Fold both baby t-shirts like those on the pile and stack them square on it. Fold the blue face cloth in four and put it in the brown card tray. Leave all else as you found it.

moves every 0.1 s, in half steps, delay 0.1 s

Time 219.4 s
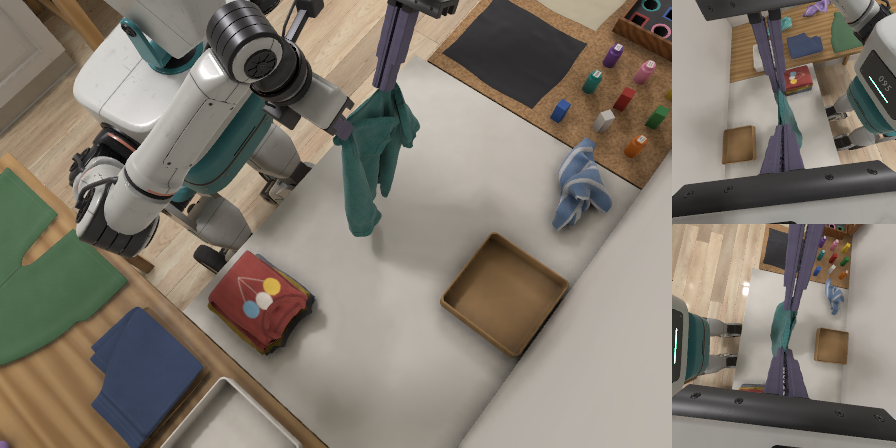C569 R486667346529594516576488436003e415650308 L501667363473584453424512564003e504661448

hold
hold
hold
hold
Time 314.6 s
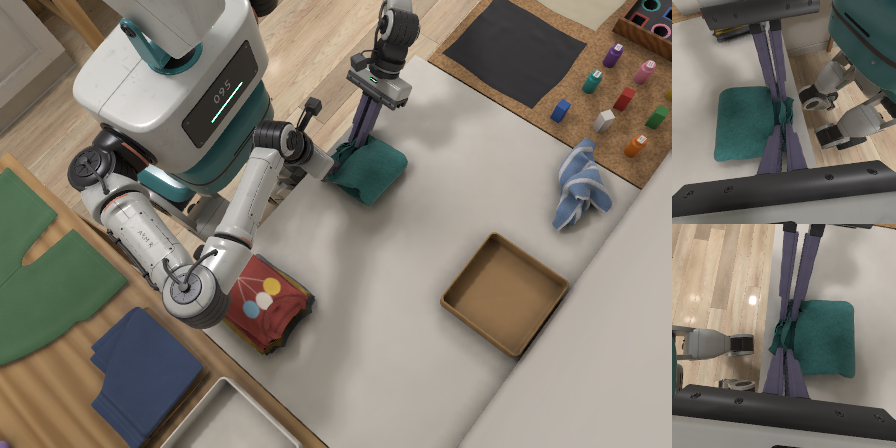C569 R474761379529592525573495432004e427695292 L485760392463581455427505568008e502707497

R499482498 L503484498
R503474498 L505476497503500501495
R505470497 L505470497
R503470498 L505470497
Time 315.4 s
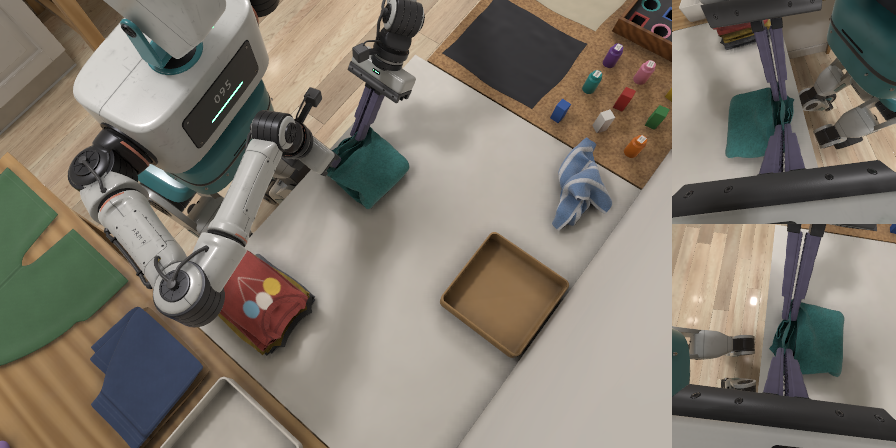C569 R474752378528593525573496432003e426689292 L487751391463582456427503568004e504705495

hold
hold
hold
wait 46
R503484498 L503484498
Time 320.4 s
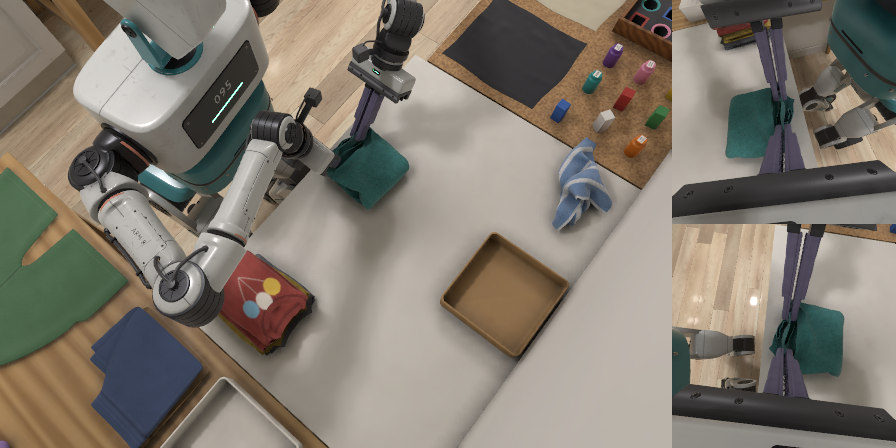C569 R474752378528593525573496432003e426689292 L487752391463582456427503568004e504705495

R506466494 L507466496
R508458490e497492499 L509458492e507482489
R509458492e496484500 L511460491e509480488
R511458491 L510458489
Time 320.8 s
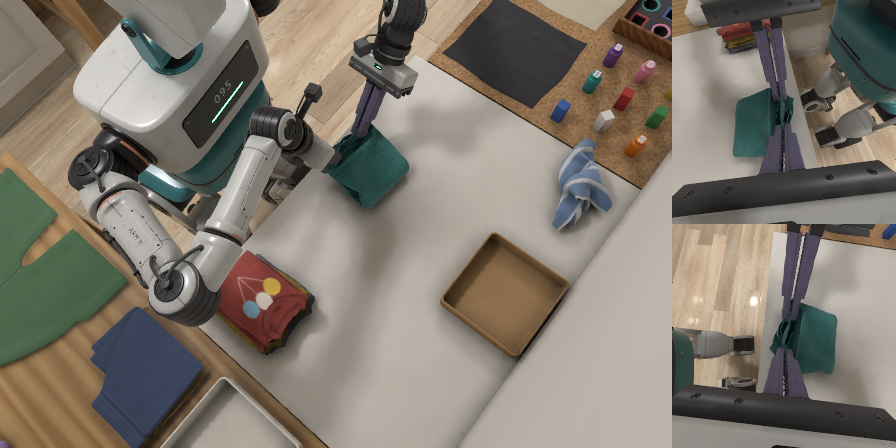C569 R475746377528593525573496432003e425688292 L488746390463582456427503568004e505703493

R513456490 L510456489
R515454486501500502500 L513454487
R516452483 L516452483
R516450481 L518450480
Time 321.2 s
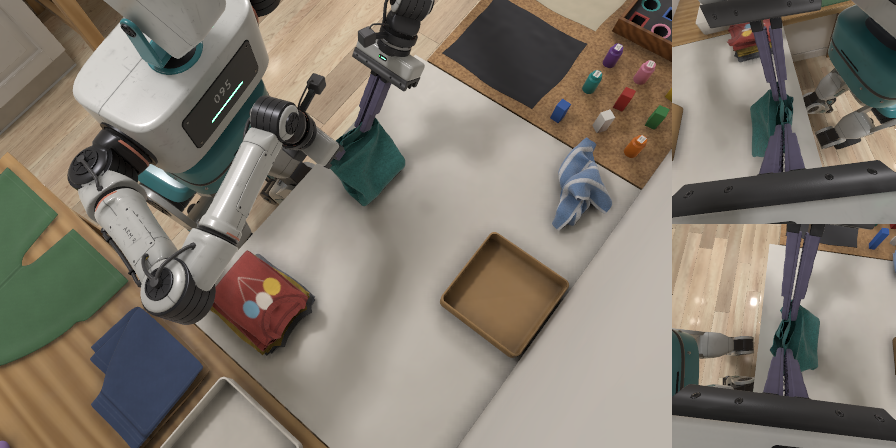C569 R478738375528593525573496432003e424683292 L490737388463582456427503568004e507699489

R515450479 L517450478501500502500
R513452480501500502500 L513450480
R508454483 L507454481
R502458485 L499460484500500500500
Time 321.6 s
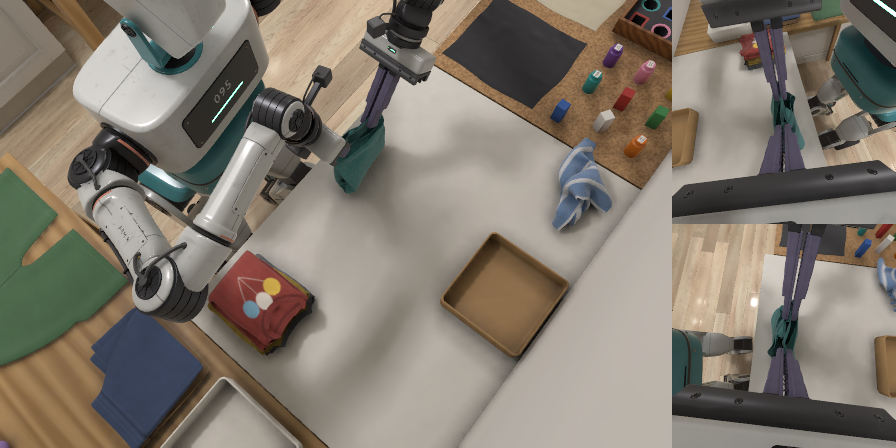C569 R481726370527593526573498432003e422680292 L494725383462582457427502568004e510695482

R497462483500500500500 L495462484
R490466480 L491464482501498502500
R487466480501498502500 L487466480
R485468476 L484468477e503474475
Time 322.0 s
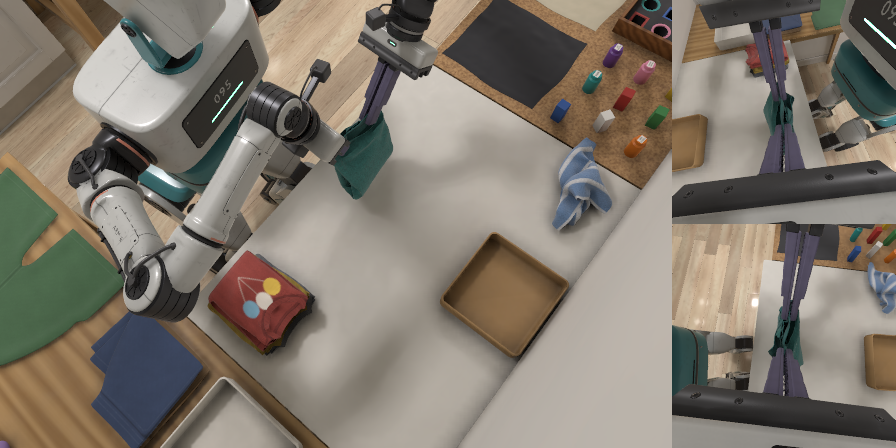C569 R481717366527593526573498432003e420677291 L493716380462582457427501568004e512692477

R483472473 L481472474
R479474470501500502500 L479474470500498500500
R478476471501498502500 L478476471501498502500
R485486483 L485486483
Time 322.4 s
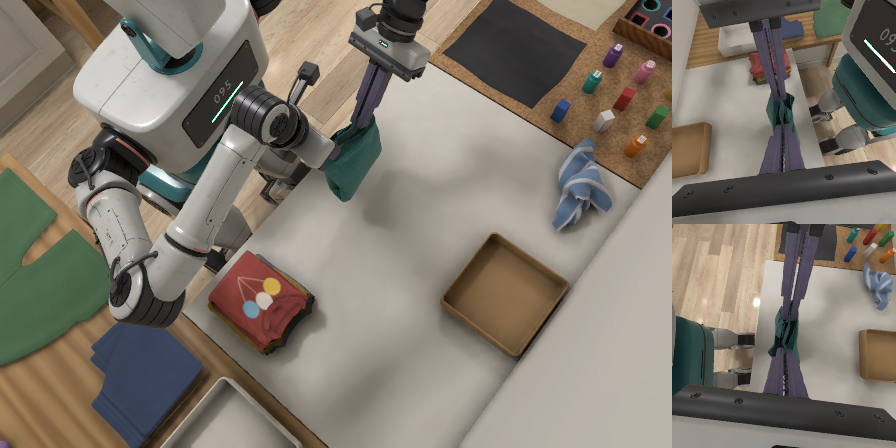C569 R478711361526593527574499432003e415676288 L490710375462582457426501568004e513687470

R495496496
hold
hold
hold
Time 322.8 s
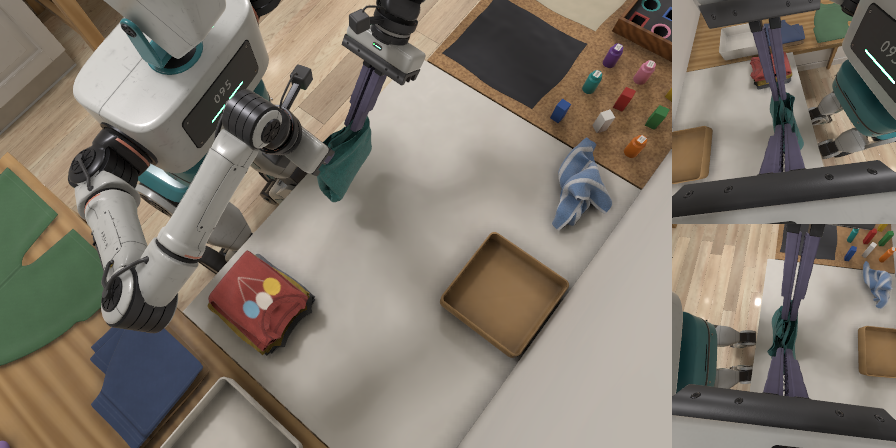C569 R475708358525593528574500433003e413676287 L487708372461582457426500567004e513685468

hold
hold
hold
hold
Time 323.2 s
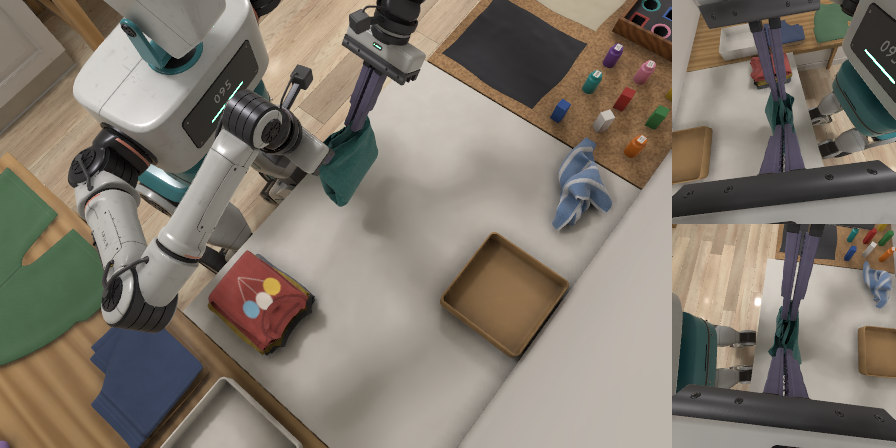C569 R475708358525593527574500433003e413676287 L487708372461582457426500567004e513685468

hold
hold
hold
hold
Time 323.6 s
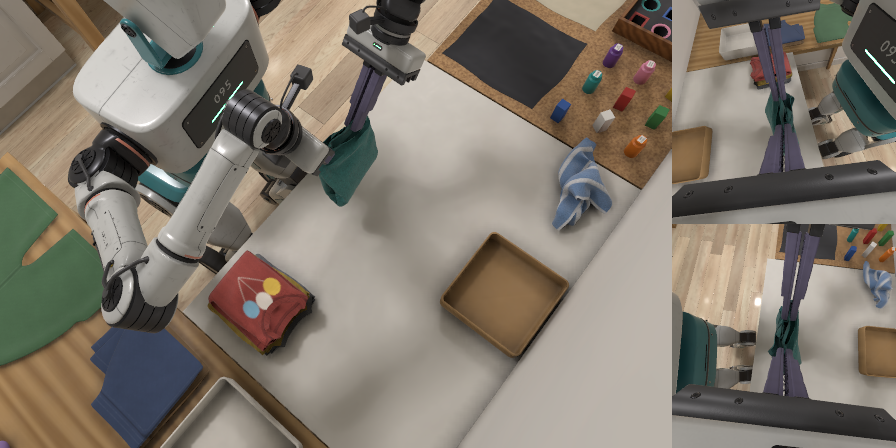C569 R475708358525593528574500433003e413676287 L487708372461582457426500567004e513685468

hold
hold
hold
hold
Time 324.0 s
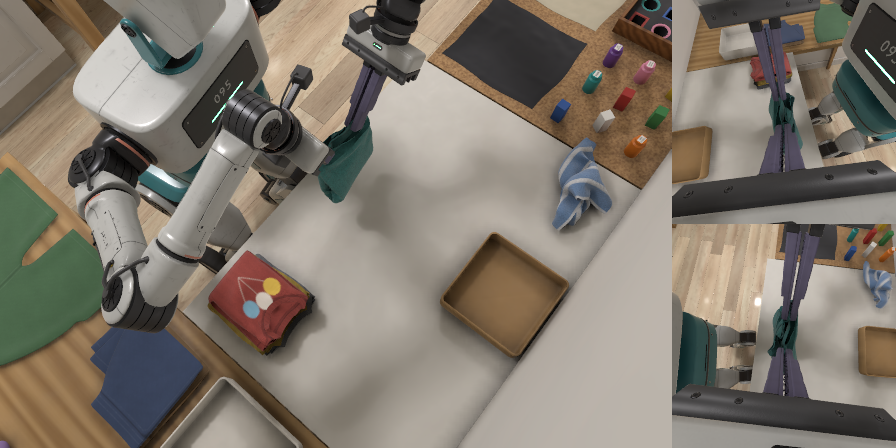C569 R475708358525593528574500433003e413676287 L487708372461582457426500567004e513685468

hold
hold
R481494477 L481492477500498500500
R460486454500498500500 L461486456
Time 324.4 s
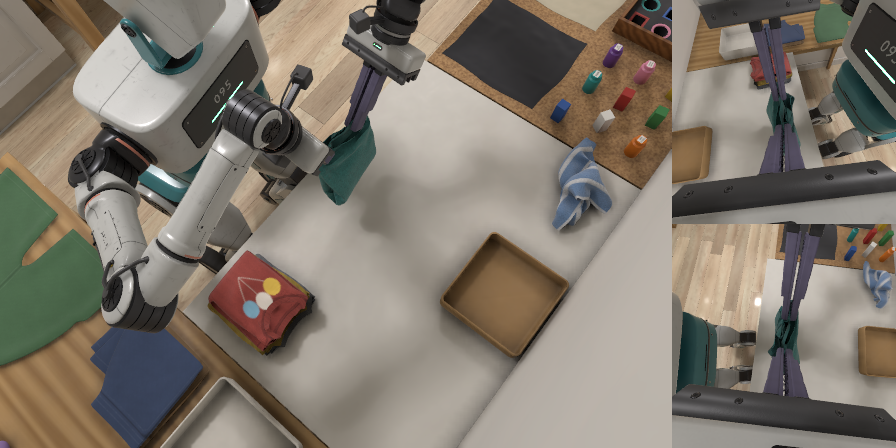C569 R475708358525593528574500433003e413676287 L487708372461582457426500567004e513685468

R452484445502496499500e443508469 L450484446502496499500
R452486450501496502500e444506474 L452486450500496500500
R453488451499496503500 L452488452497496499500
R453490451498496501500 L450490453
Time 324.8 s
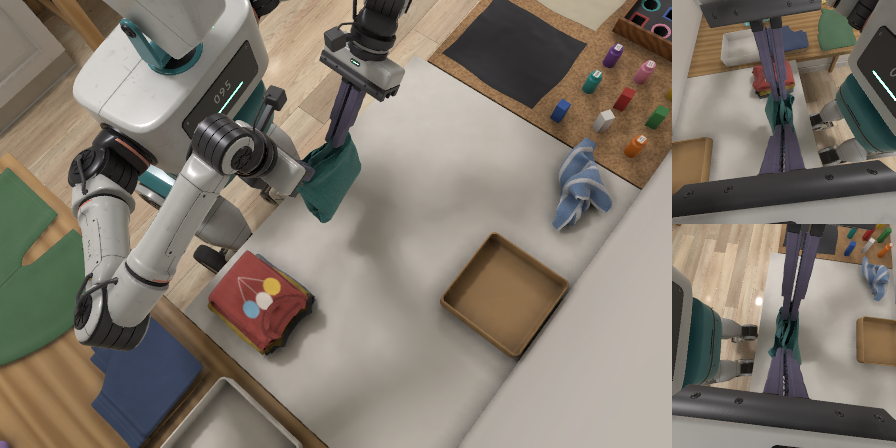C569 R466705348525592529575500434003e402678281 L478705361462582457424500565004e513681458

R453492451500496500500 L450492453500496500500
R452494452 L453494454e490474457
R453496454499498503500 L451496455498498501500
R448498454 L447496455498498501500
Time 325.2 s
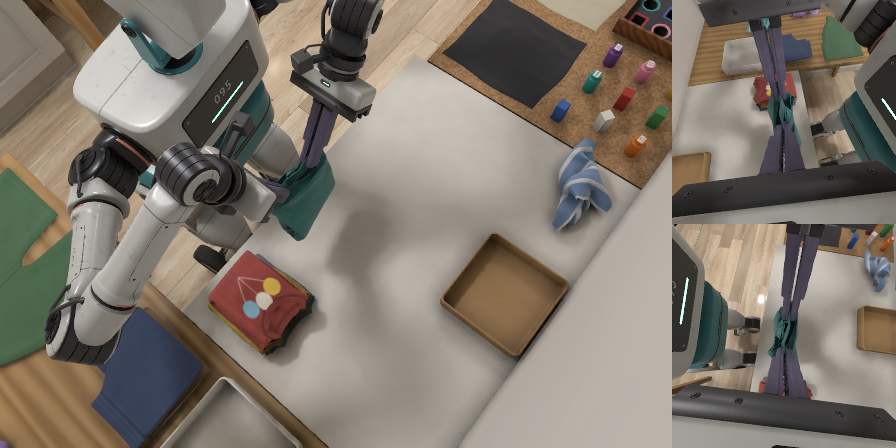C569 R455704337525592529577500436003e390681276 L467703351464582456423500564004e511675447

R446500454498498501500 L444498455500496500500
R441498454500496500500 L442498456
R442498456 L441498459
R444500459 L441498459498498501500
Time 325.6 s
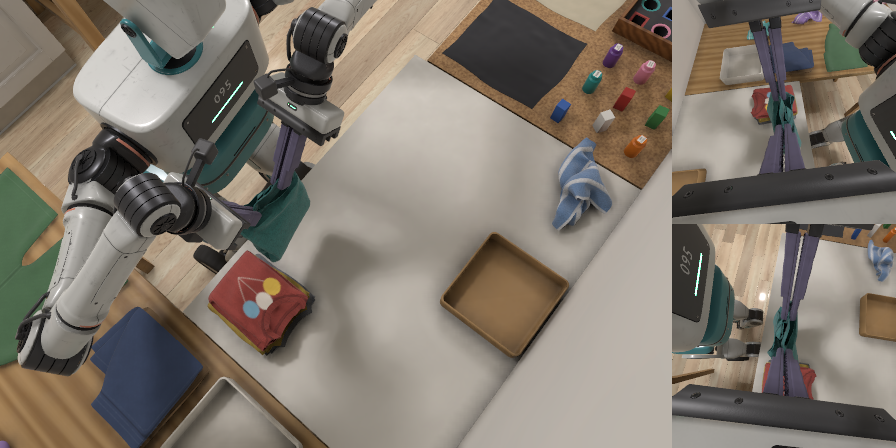C569 R443703327524593529578500438003e377686274 L454703341465582456422500562004e508671436

R445500461 L445500461
R447500464498498501500 L447500464498498501500
R453498470 L453498470
R460500473501498502500 L460498473500498500500
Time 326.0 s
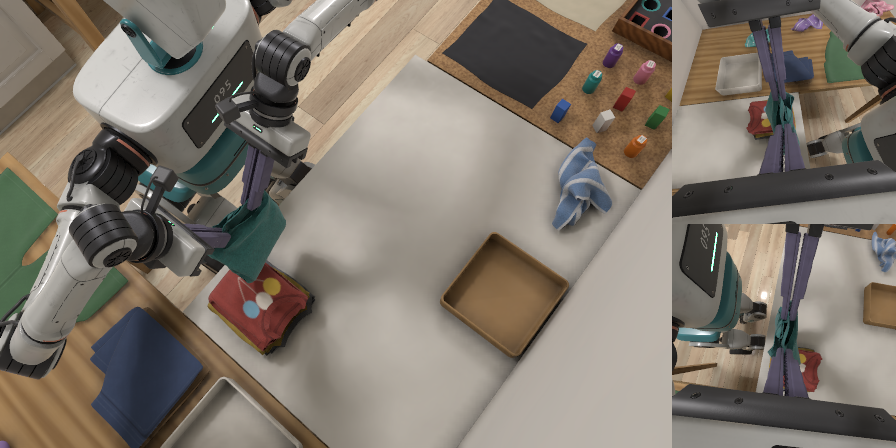C569 R431703318524593530579499438003e364690274 L442703332465582455421500561004e502667426

R465502474501498502500 L466502476
R469504477 L470504478e480486479
R473506479 L474506481
R475508483498498501500 L474508481500498500500
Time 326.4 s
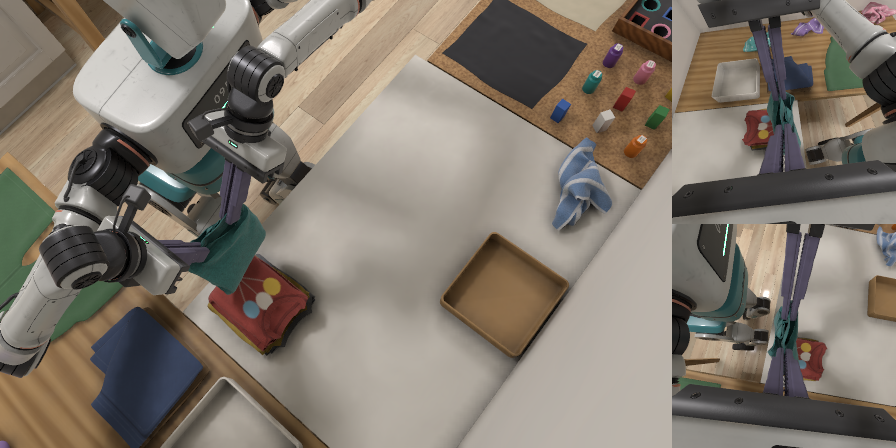C569 R423703313523593530580500439003e356693275 L434703327465582455421500561004e497664419

R478512483 L477512481
R479514485 L480514487
R484516489 L482514490
R488514491 L486514492
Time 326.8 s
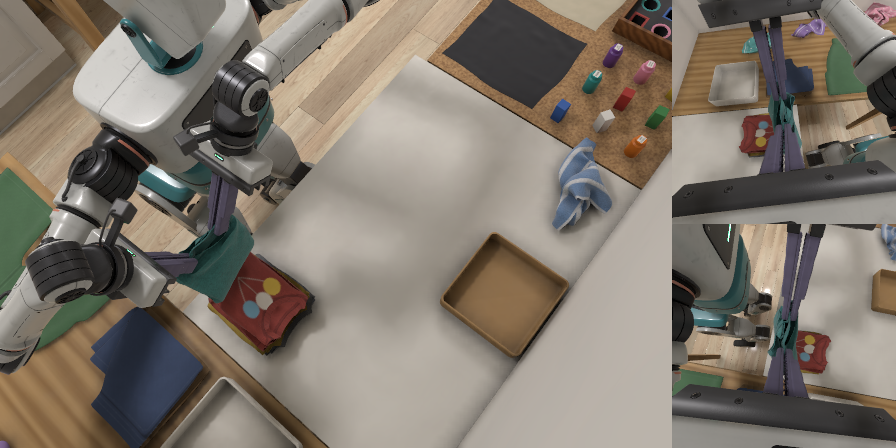C569 R419705309522593530580500440003e350695277 L429705323466582455420500560004e494663415

R492510495 L493510497
hold
R500500500 L500500500
hold
